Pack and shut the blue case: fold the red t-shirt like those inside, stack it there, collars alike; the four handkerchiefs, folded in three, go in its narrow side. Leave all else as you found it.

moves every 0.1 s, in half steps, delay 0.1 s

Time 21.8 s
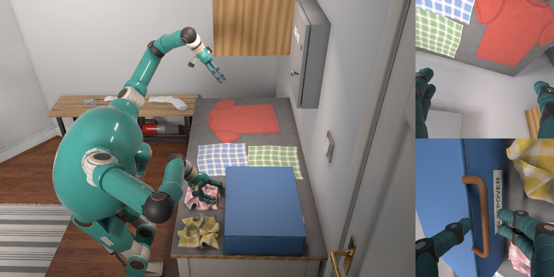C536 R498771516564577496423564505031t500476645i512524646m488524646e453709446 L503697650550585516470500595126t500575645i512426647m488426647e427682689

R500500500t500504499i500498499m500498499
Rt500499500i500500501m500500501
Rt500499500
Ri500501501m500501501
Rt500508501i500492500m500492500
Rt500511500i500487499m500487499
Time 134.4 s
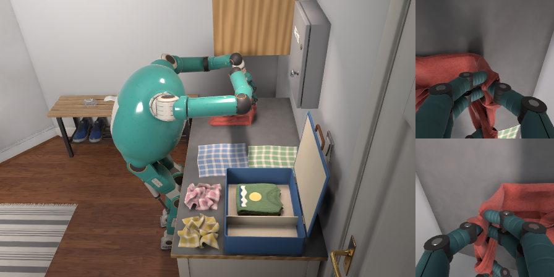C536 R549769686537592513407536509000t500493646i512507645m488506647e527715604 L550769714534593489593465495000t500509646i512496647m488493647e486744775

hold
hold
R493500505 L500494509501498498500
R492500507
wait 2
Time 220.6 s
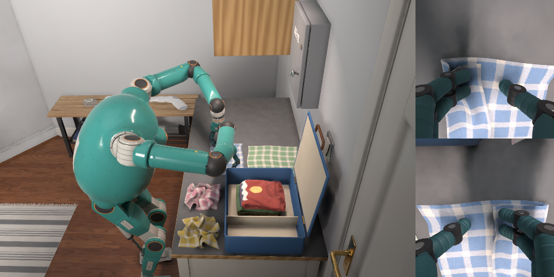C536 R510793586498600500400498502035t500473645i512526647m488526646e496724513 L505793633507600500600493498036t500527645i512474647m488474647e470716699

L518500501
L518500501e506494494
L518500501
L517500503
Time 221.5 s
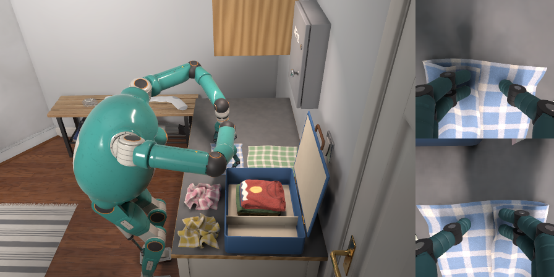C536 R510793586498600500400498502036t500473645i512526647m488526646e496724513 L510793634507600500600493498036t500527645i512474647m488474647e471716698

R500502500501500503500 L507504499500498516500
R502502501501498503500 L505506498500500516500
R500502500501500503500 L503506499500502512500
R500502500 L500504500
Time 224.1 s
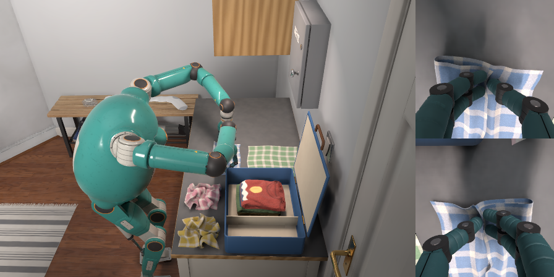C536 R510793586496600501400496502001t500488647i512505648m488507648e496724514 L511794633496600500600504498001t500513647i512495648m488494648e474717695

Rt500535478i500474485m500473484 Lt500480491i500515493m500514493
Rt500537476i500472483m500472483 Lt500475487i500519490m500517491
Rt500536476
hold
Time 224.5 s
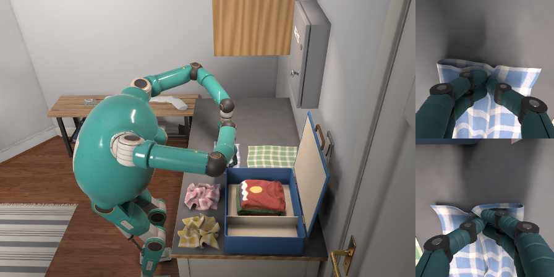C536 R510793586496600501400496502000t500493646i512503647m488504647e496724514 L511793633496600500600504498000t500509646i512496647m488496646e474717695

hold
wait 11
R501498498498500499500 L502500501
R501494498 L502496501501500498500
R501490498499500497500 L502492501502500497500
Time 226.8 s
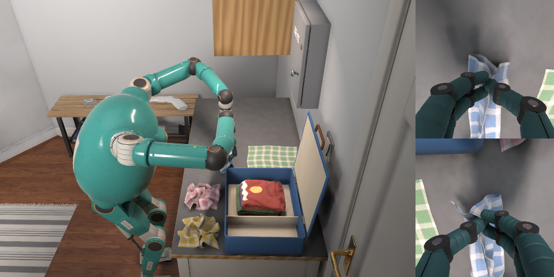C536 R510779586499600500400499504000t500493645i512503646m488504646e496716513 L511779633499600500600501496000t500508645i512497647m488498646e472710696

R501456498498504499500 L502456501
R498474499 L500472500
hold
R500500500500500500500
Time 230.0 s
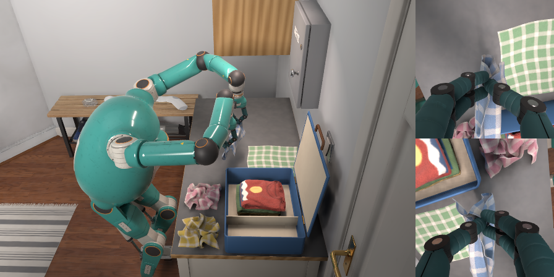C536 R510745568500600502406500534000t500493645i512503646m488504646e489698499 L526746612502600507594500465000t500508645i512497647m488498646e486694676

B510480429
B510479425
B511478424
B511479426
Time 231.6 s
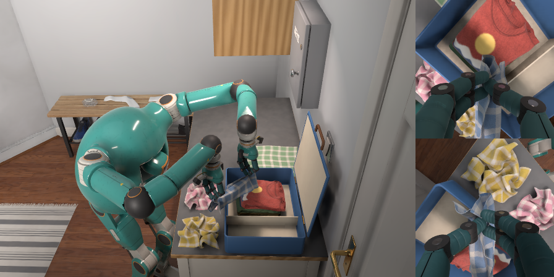C536 R495745494501600502434500575000t500494645i512503646m488503646e441698442 L530746524505600505566500425000t500508645i512498647m488498646e527694597

hold
L500500500
R500500500 L501500498
R508500493499512497500 L518502480500512496500
R517500486497526496500 L540502456500526488500
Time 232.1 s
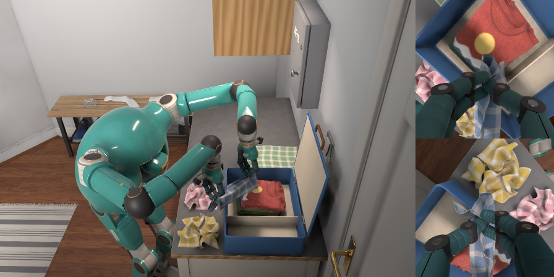C536 R495745494501600502434500575000t500494645i512503646m488503646e441698442 L530746524506600505565500424000t500507645i512497647m488498646e527694596

R523502483497534494500 L551504441499532486500
R525504484497534494500 L552504440500532484500
R527504485496534495500 L552504440498534483500
R528504486496534495500 L550502439495534484500
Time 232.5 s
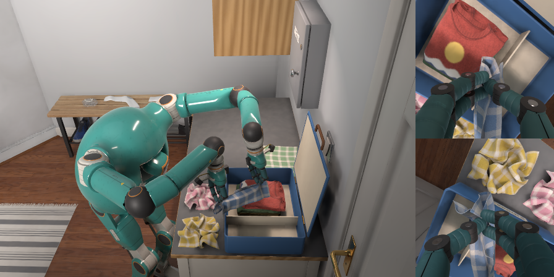C536 R500746491506600498454504589000t500494645i512503646m488503646e442698442 L541747512517599502545494411000t500507645i512498647m488498646e526695587

R530504487494534494500 L550504439493534484500
R529506489494534494500 L548504438493534484500
R532506488494534494500 L547506437493534484500
R535504490496534495500 L545504436493534484500
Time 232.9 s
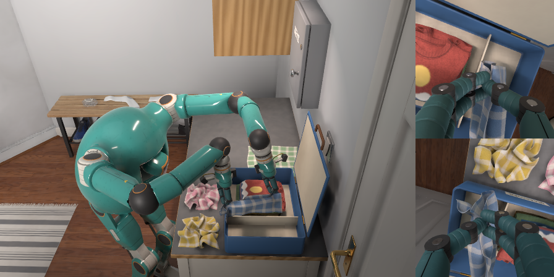C536 R507747488508599493478509597000t500494645i512503646m488503646e444697445 L552747498527596493521487403000t500505644i512499646m488499645e524697578

R537504491495532497500e520492525 L542504436490534485500t500482490
R537504491493532496500 L538506439490532485500
R529520489487524495500 L529522452485524490500
R517540486481512496500 L515540465479516493500
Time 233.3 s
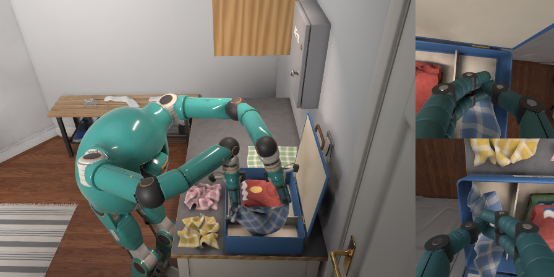C536 R515748485508599486502514599000t500494645i512503646m488503646e449696450 L560749485533592480496480402000t500505644i512499646m488499645e522700570

R510552487478506499500 L509552475476510494500
R509552489476506498500 L507552479475508495500
R505550491480504498500 L503550486480506498500m500513493
R501546494489502499500 L500546491
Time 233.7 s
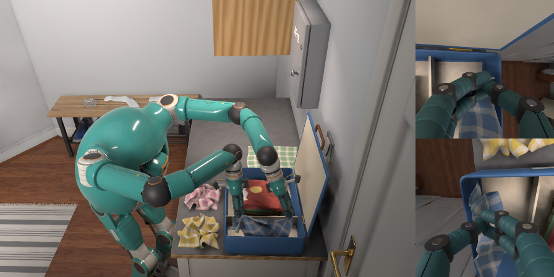C536 R517759482508595469507530595000t500494645i512503646m488503646e453699454 L562759479534586463488465407000t500504644i512499646m488500645e524708574

R498544495493500501500 L500542496494502499500
R500542496494500499500 L500544496
R501542498496500500500e506514506 L501544498495500502500
R500542500495500502500 L499542497495500502500
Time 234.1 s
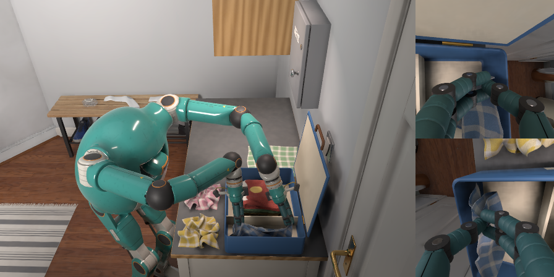C536 R517768481508593464508535593000t500494645i512503646m488503646e454704455 L562769478534584459486461409000t500504644i512499646m488501644e525714576

R499528497 L501528498
hold
L498500499
hold
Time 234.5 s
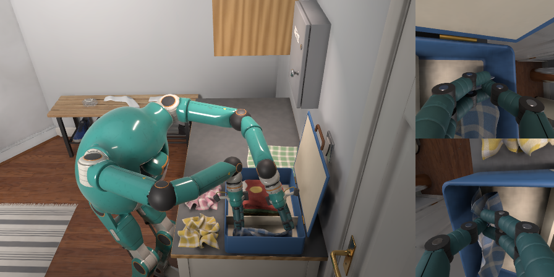C536 R517773480508592462507537592000t500494645i512503646m488503646e455706456 L563773478534584457486459410000t500504644i512499646m488501644e525717576

hold
R501486503504500497500 L498486503501500498500
R500470504506500497500t500523485i500482489m500482489 L496470507502498497500
R499460506508500498500t500502496i500502497m500502497 L496460507503498495500
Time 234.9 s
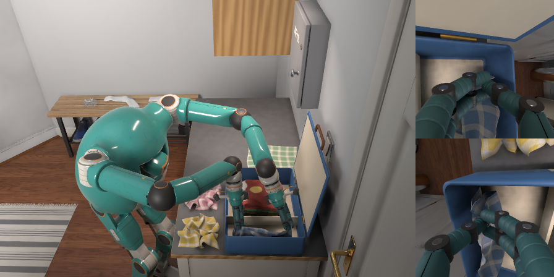C536 R517771481509593464508536593000t500494645i512503646m488503646e455706456 L562771478534584457486459410000t500504644i512499646m488501644e525717576

R499462506510500499500t500483500i500520500m500519500 L496462507503498495500
R501462507511500497500t500478501i500523500m500523500 L496462507503498495500e500470504
R502462505509498496500t500478502i500522501m500521501 L496462507505498496500
R501464507508498498500t500490501i500510501m500510501 L494462506505498496500
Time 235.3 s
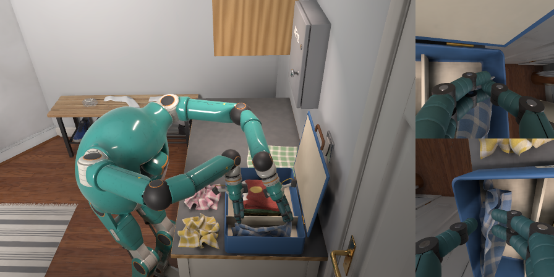C536 R517763482511595471508529595025t500478645i512520646m488520646e453702454 L561763480538583459486462409000t500504644i512499646m488501644e526711577

R499466506509498496500 L493460508503498495500
R493466505510498487500t500501500 L492446510502498492500
R485466503513496477500i500499500m500499500 L489430508501498489500
R480468503513496473500 L485422506501498489500
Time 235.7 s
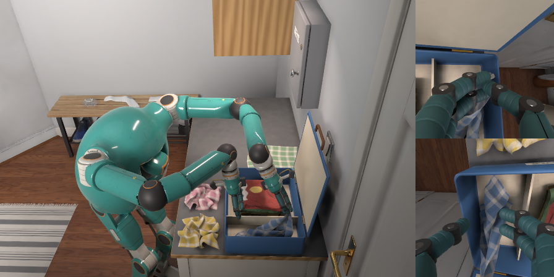C536 R516755484518596477508522597037t500472645i512527647m488527647e450699450 L560753481543582462485464408000t500504644i512499646m488501644e525705578

R480470503511496472500e450486454 L486422508502498488500
R481470505511496472500 L488424509502496488500
R482472504513496473500 L488426509501496489500
R486482504509496475500 L485422506501498489500
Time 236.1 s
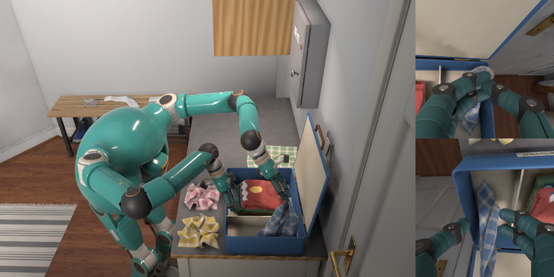C536 R512748485539591486508511599036t500473645i512526647m488526647e439697441 L557736483551578464484467407000t500505644i512500646m488502644e524697580

R492492502505498478500 L484424505501498489500
R496496503504498480500 L484422505500498491500
R497496501504498480500 L484422505499498490500e485456498
R497496501503498479500 L484422505499498490500e482454499
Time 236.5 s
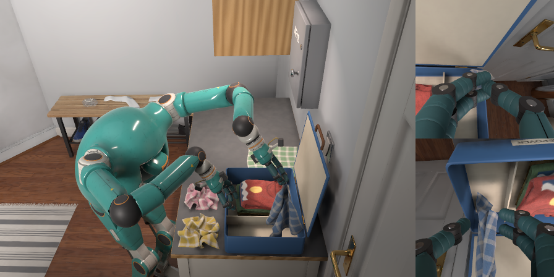C536 R511746486553584491508506600036t500473645i512526647m488526647e432698435 L554719484557574464483468407000t500505644i512500645m488502644e522688580

R497496501503498479500 L481422505499498490500
R496498503504498480500 L482422504499498490500
R496498503504498481500 L484424505500498488500
R496498503502498480500 L484422505500498488500
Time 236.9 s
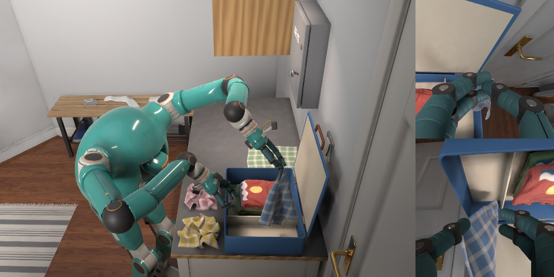C536 R511745486566575494507502600036t500473645i512526647m488526647e427701431 L551702485563569464482468407000t500505644i512500645m488502644e518679580

R497498501502498480500 L484426505500498491500
R499498502502498488500 L489454503500498496500
L497486501
hold
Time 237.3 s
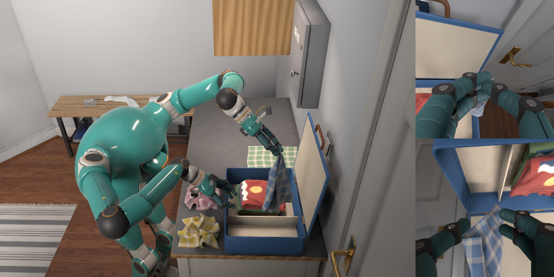C536 R510745486574567496506500600036t500473645i512526647m488526647e424704429 L548690486567566465481469407000t500504644i512500645m488502644e514673579

hold
hold
hold
hold
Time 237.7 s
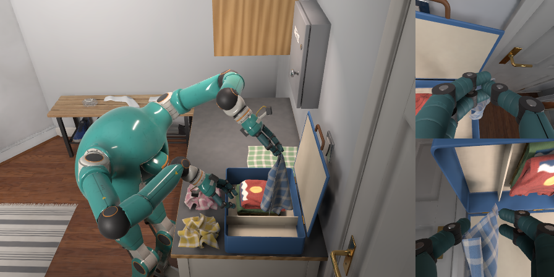C536 R511745486574567496506500600036t500473645i512526647m488526647e424704429 L548690486567566465481469407000t500504644i512500645m488502644e514673579

hold
hold
hold
hold
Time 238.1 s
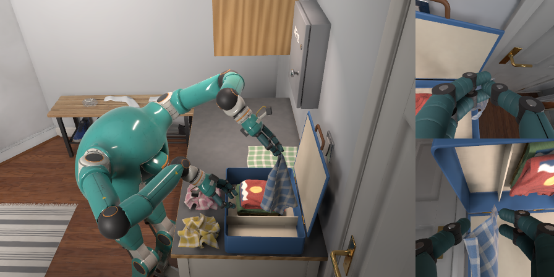C536 R511745486574567496506500600036t500473645i512526647m488526647e424704429 L548690486567566465481469407000t500504644i512500645m488502644e514673579

hold
hold
hold
hold
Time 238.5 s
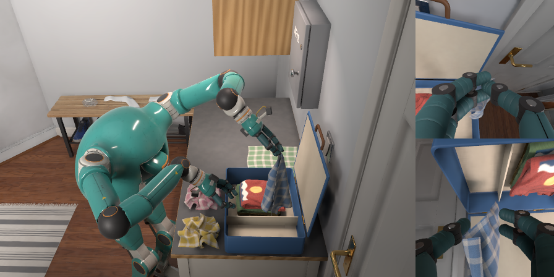C536 R511745486574567496506500600036t500473645i512526647m488526647e424704429 L548690486567566465481469407000t500504644i512500645m488502644e514673579

hold
hold
hold
hold
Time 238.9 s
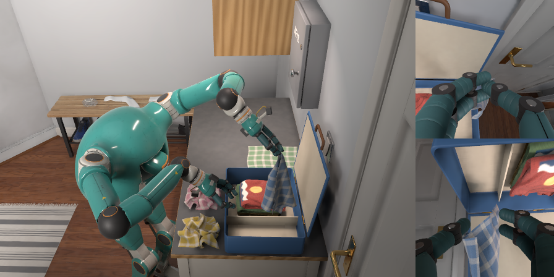C536 R511745486574567496506500600036t500473645i512526647m488526647e424704429 L548690486567566465481469407000t500504644i512500645m488502644e514673579

hold
hold
hold
hold
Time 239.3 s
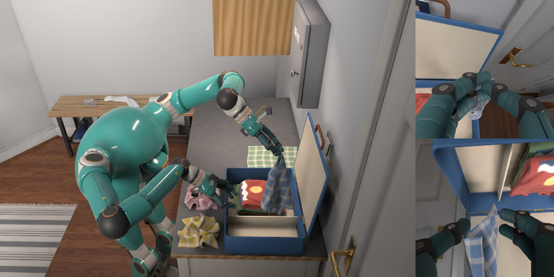C536 R511745486574567496506500600036t500473645i512526647m488526647e424704429 L548690486567566465481469407000t500504644i512500645m488502644e514673579

hold
hold
hold
hold
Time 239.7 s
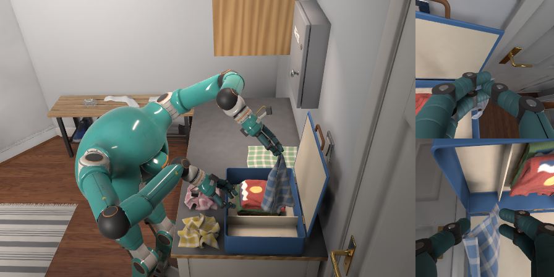C536 R511745486574567496506500600036t500473645i512526647m488526647e424704429 L548690486567566465481469407000t500504644i512500645m488502644e514673579

hold
hold
hold
hold
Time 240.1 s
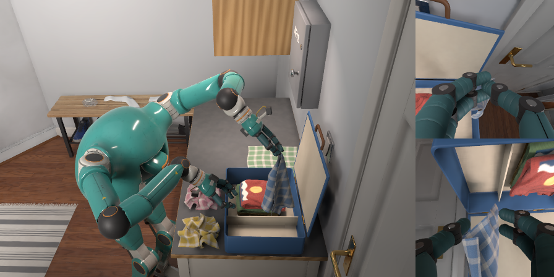C536 R511745486574567496506500600036t500473645i512526647m488526647e424704429 L548690486567566465481469407000t500504644i512500645m488502644e514673579

hold
hold
hold
hold
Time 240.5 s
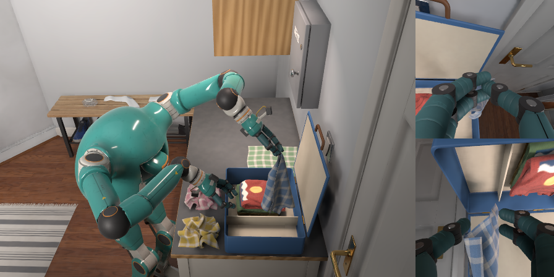C536 R511745486574567496506500600036t500473645i512526647m488526647e424704429 L548690486567566465481469407000t500504644i512500645m488502644e514673579

hold
hold
hold
hold
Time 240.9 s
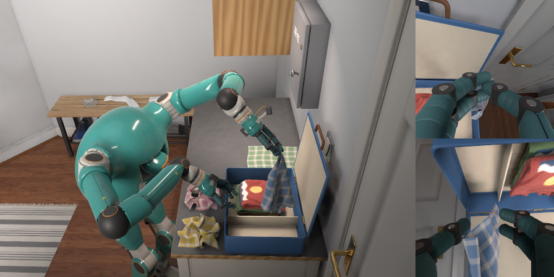C536 R511745486574567496506500600036t500473645i512526647m488526647e424704429 L548690486567566465481469407000t500504644i512500645m488502644e514673579

hold
hold
hold
hold
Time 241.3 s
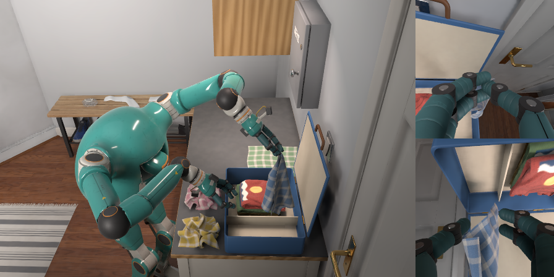C536 R511745486574567496506500600036t500473645i512526647m488526647e424704429 L548690486567566465481469407000t500504644i512500645m488502644e514673579

hold
hold
hold
hold
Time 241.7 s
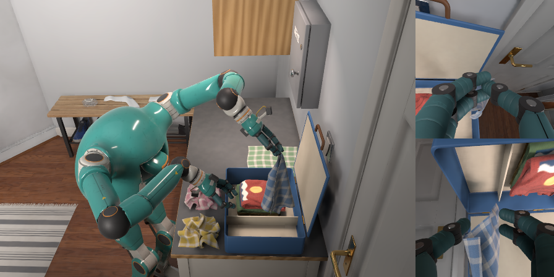C536 R511745486574567496506500600036t500473645i512526647m488526647e424704429 L548690486567566465481469407000t500504644i512500645m488502644e514673579

hold
hold
hold
hold
R509496505497514496500t500502500i500499500m500499500
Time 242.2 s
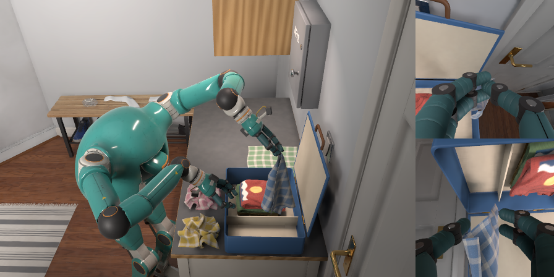C536 R511745486574567496506500600036t500473645i512526647m488526647e424704429 L548690486567566465481469407000t500504644i512500645m488502644e514673579

R517492510493528492500t500508498i500493498m500493498
R522490514492532489500t500503500i500497500m500496500
R523490513493532487500t500508498i500493498m500493498
R521490512494532485500t500518494i500485496m500485496
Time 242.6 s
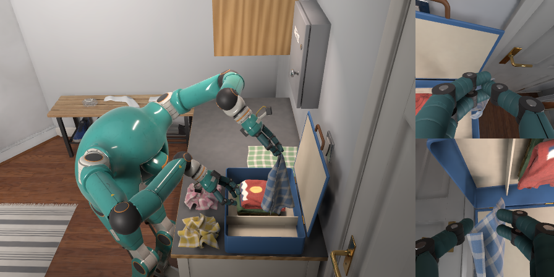C536 R514743488575563481522503598027t500478644i512522646m488522646e433704434 L548690486567566465481469407000t500504644i512500645m488502644e514673579

R521490512493530484500t500503500i500497500m500497500
R521490512494528483500t500493503i500504502m500505502
R523490513495528481500
R523492513493528480500e550502553
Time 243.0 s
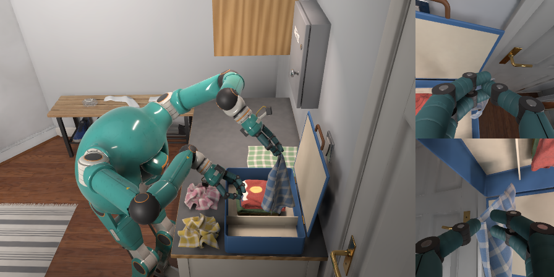C536 R518741490576553462543503590016t500483644i512517645m488516645e445705444 L548690486567566465481469407000t500504644i512500645m488502644e514673579

R521492512493526480500
R522494505491528483500
R523492499490528490500i500501500e535490556
R523498497490528492500e531476559
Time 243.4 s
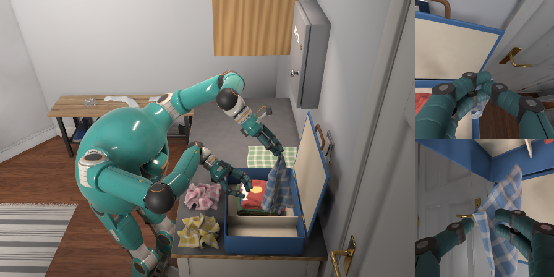C536 R523738491572540444561501579027t500477646i512521646m488522647e455706455 L548690486567565465481469407000t500504644i512500645m488502644e514673578

R524498495489528491500e529474559
R524500495487526490500e528482561
R525496496486526488500e525482562
R524498495487524486500e524490564
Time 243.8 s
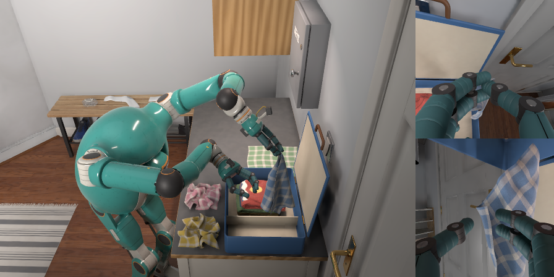C536 R528738490561530427576502565028t500477646i512522647m488522647e461701468 L548690486567566465482469407000t500504644i512500645m488502644e514673578

R522498494487522486500e521500557
R514496496491514491500e512500536
hold
R500500500
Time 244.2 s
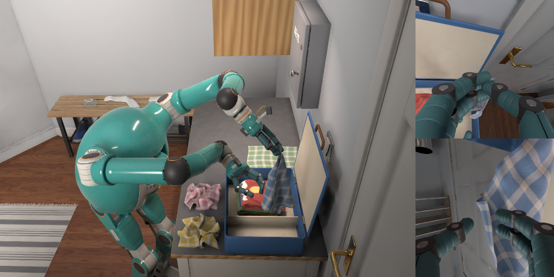C536 R532737489551518416585500552028t500477646i512522647m488522647e465700479 L548690486567566465481469407000t500504644i512500645m488502644e514673578

hold
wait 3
R502500501
hold
hold
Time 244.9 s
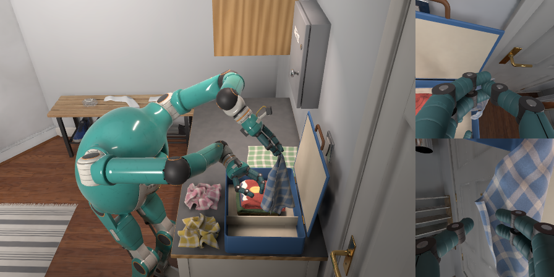C536 R532737489551517416585500552028t500477646i512522647m488522647e465700479 L548690486567566465481469407000t500504644i512500645m488502644e514673578

hold
hold
R508502486e498490499
R517506473e496480500
R523506467e496480500
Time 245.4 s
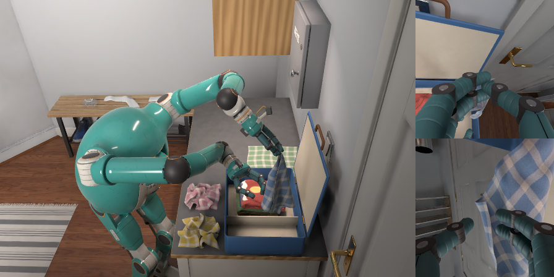C536 R534737487551517416585500552028t500477646i512522647m488522647e465700479 L548690486567566465481469407000t500504644i512500645m488502644e514673578

R522506469e494478499
R521506470e497492496
R520502472e498498495
R512504482
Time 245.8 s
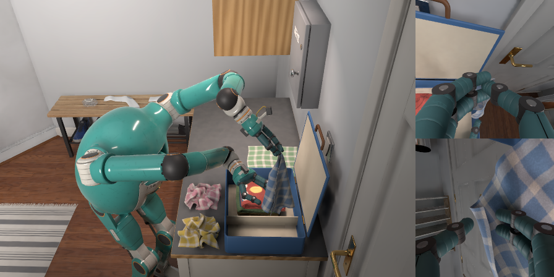C536 R538738480551517416585500552028t500477646i512522647m488522647e464696479 L548690486567566465481469407000t500504644i512500645m488502644e514673578

hold
hold
hold
hold
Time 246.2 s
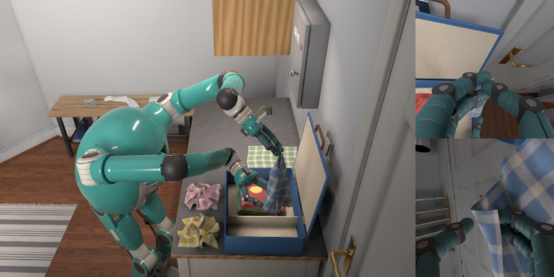C536 R539738479551517416585500552028t500477646i512522647m488522647e464696478 L548690486567566465481469407000t500504644i512500645m488502644e514673578

hold
Rt500504500i500497500m500497500
Rt500506500i500495500m500495500
hold
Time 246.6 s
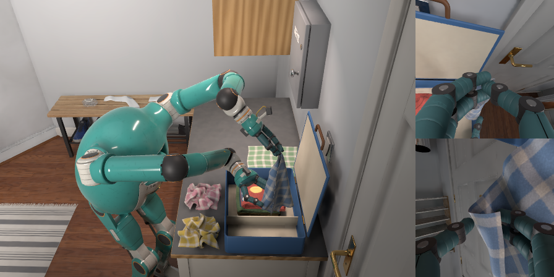C536 R539739479551518416585500552025t500479646i512521647m488521647e464696478 L548690486567566465481469407000t500504644i512500645m488502644e514673578

Rt500506500i500495500m500495500
Rt500506500i500495500m500495500
Rt500506500i500495500m500495500
Rt500506500i500495500m500495500
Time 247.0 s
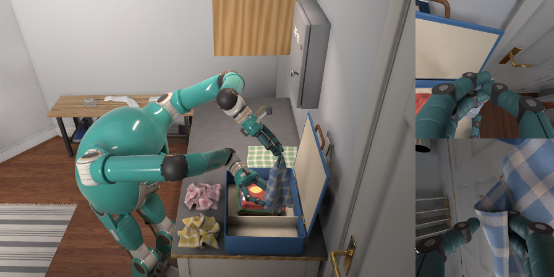C536 R539739479551518416585500552012t500486646i512515647m488515647e464696478 L548690486567566465481469407000t500504644i512500645m488502644e514673578

Rt500506500i500495500m500495500
Rt500506500i500495500m500495500
Rt500506500i500495500m500495500
Rt500506500i500495500m500495500
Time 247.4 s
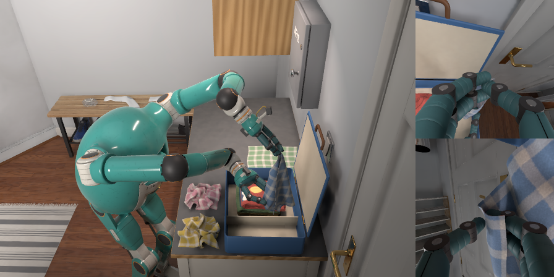C536 R539739479551518416585500552000t500493646i512509647m488509647e464696478 L548690486567566465481469407000t500504644i512500645m488502644e514673578

Ri500494500m500494500
Rt500503499i500493499m500493499
Ri500492498m500491498
Rt500509496i500494497m500494497
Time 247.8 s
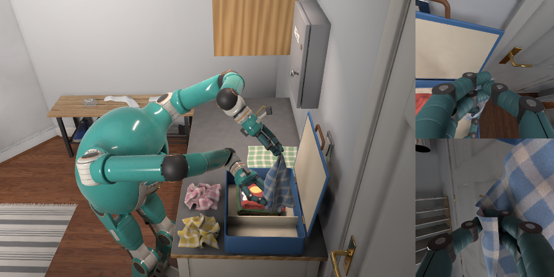C536 R539738479551518416585500552000t500492648i512508648m488508649e464696478 L548690486567566465481469407000t500504644i512500645m488502644e514673578

Rt500514494i500491496m500491496
Rt500519491i500488494m500488494
Rt500519491i500487494m500486494
hold
